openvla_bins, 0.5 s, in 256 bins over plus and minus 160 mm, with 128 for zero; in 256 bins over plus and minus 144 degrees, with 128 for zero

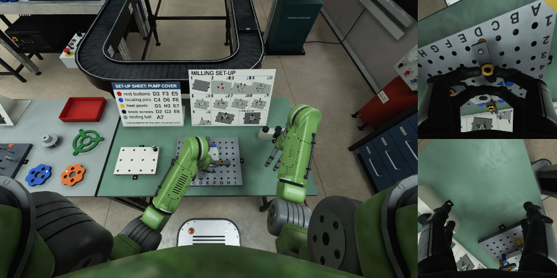R 302 61 763, 0 50 87, -49 75 -43, 126, tips 18 -74 147, 18 74 147, -18 74 147, -18 -74 146. L -31 120 793, 6 35 94, -94 -29 16, 17, tips 18 16 131, 18 -17 131, -18 -6 130, -18 5 130. Base. Head 0 60. Camera 812, 0 -50 -87

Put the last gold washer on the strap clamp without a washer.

127 115 134 128 126 125 198 128 139 128 128 113 128 128 112 128 128 144 128 128 128 128 128 128 128 46 128 135 131 128 118 132 128 119 132 128 137 132 128 128 128 128 128
